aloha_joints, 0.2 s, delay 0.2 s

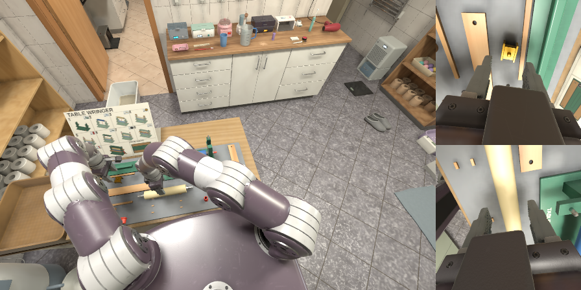R joints -50 75 5 66 0 34 -40, 380 195 971, 0 0 -100, 100 1 0, 59. L joints 30 76 10 59 -1 35 51, 492 445 954, 0 0 -100, 99 -16 0, 50. Torso joints 945. Base. Camera 13 -9 1809, 55 -10 -83, -18 -98 0
[0.530, 1.334, 0.173, 1.022, -0.011, 0.611, 0.887, 0.54, -0.876, 1.315, 0.089, 1.144, -0.002, 0.590, -0.704, 0.63, 0.945, 0.000, 0.000, 0.000]

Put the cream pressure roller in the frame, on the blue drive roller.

[0.530, 1.334, 0.173, 1.022, -0.011, 0.611, 0.887, 0.54, -0.877, 1.461, 0.082, 1.022, -0.002, 0.576, -0.694, 0.63, 0.945, 0.000, 0.000, 0.000]
